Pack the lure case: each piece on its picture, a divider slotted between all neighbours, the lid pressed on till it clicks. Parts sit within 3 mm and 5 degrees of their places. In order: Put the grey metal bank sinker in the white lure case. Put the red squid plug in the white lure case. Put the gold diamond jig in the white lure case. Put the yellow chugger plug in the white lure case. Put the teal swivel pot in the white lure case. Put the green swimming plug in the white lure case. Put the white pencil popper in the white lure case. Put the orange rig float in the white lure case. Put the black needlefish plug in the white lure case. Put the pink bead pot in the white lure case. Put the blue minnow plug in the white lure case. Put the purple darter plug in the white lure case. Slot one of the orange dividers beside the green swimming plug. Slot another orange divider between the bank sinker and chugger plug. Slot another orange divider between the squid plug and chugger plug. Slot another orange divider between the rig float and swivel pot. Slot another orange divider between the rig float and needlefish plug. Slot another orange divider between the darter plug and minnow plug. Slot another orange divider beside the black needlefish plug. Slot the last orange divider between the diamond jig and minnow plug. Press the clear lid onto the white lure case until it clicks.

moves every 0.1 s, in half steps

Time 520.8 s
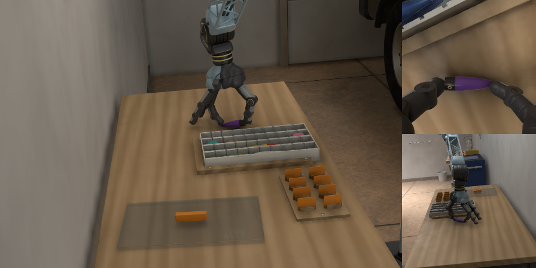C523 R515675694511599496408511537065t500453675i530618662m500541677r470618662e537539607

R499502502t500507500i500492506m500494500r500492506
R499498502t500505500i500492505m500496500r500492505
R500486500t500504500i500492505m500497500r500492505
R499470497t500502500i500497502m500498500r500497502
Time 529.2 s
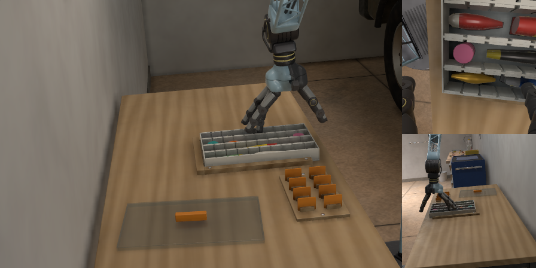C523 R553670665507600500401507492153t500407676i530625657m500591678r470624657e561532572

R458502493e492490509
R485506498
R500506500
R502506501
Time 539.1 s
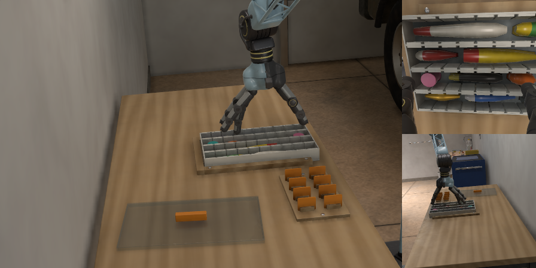C523 R538664651507600497400507501153t500407676i530624657m500591678r470624657e570530565

R487518499
hold
R500504500
R500500500
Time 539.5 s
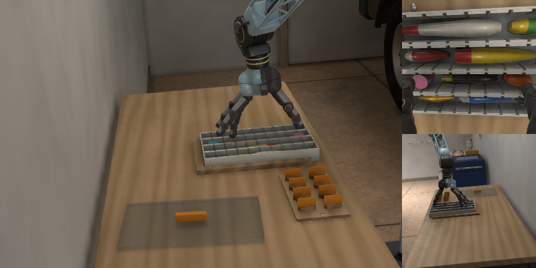C523 R536666650507600500400507502153t500407676i530624657m500591678r470624657e571532564

hold
hold
R500510500
R500520500
R500520500
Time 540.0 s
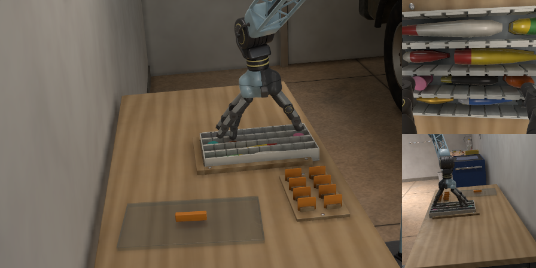C523 R536668650507600500400507502153t500407676i530624657m500591678r470624657e570533564

R502512501
R502504501
Rm500499500
hold
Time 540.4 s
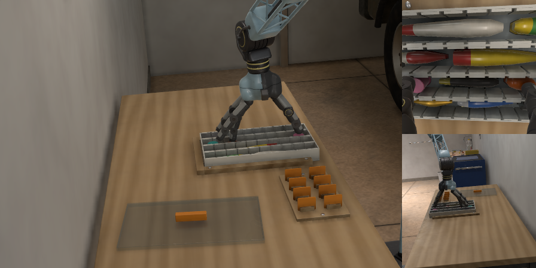C523 R536670650506600500400506502153t500407676i530624657m500591678r470624657e570534564

hold
R500500507501490498500e499510497
R501500514501482498500m500498500
R498500518500478500500
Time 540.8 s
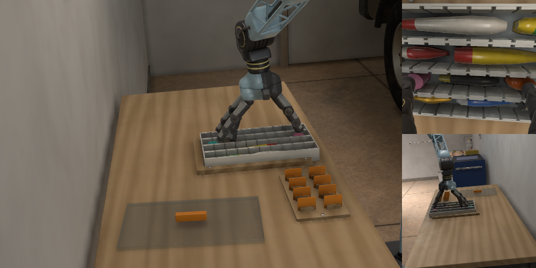C523 R536670652507600501400507496153t500407676i530624657m500592678r470624657e571535564

R499500516498480499500e499520502
R500500512498486499500e500516500
Rm500499501e500508500
R500498500
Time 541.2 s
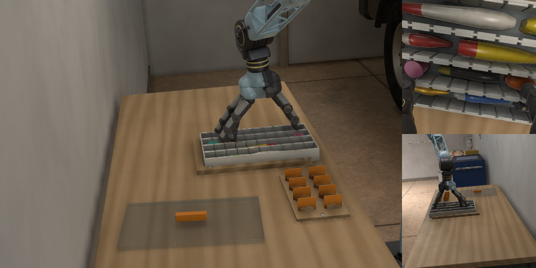C523 R536670654506600500401506485153t500407676i530624657m500591677r470624657e570538564

R500492500
R500482500m500498501
R494472501m500500501
R474466508493504500500m500501500
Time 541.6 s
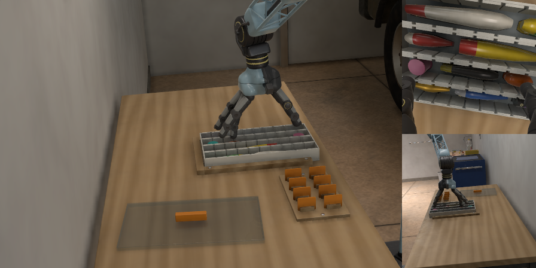C523 R535666654507600500401507486153t500407676i530624657m500590679r470624657e570535564

R450468516481506500500e441476550
R418482527468510502500
R402498534462512505500
R413502531466510505500
